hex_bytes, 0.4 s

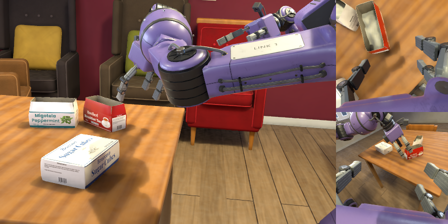R 218 141 1210, -77 33 -55, -43 36 83, 128. L -83 283 1086, -29 91 28, 70 0 72, 108. Camera 398, 1 29 96, 100 -4 0

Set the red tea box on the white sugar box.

8008007FF800800800001A7B620A20825800770280
